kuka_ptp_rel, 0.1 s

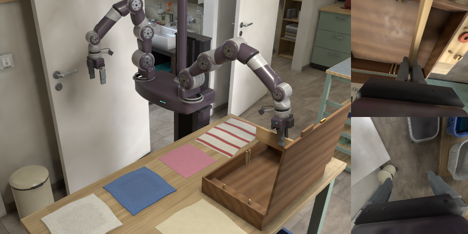R joints 14 -5 13 122 0 50 -14, 326 -251 235, 0 0 -100, 0 100 0, 94. L joints 90 44 0 80 0 45 -1, 54 719 153, -1 18 -98, -100 1 1, 12. Torso joints 752. Base. Camera 1258 1303 953, -62 -63 -47, -72 70 0

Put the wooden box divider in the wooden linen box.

L: PTP_REL {A1 -1.75, A2 0.63, A3 0.21, A4 -0.43, A5 -0.45, A6 -0.39, A7 2.05}
L: GRIP(0.1)
